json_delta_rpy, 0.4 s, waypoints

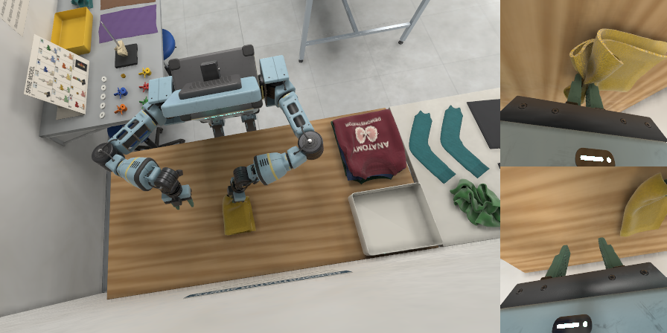R 512 -239 182, 31 0 -95, -2 100 -1, 54. L 494 -33 61, 21 -33 -92, 98 8 19, 9. Base. Camera 766 110 1270, -33 -3 -94, 15 98 -9

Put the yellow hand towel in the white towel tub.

{"right": {"position": {"x": 0.1, "y": -0.1, "z": 0.0}}, "left": {"position": {"x": 84.8, "y": 13.9, "z": 129.8}, "rotation": {"roll": -0.6, "pitch": 5.4, "yaw": 11.0}, "grip": 0.05}, "base": {"forward": -0.1, "left": 0.0, "turn_left": 0.0}}
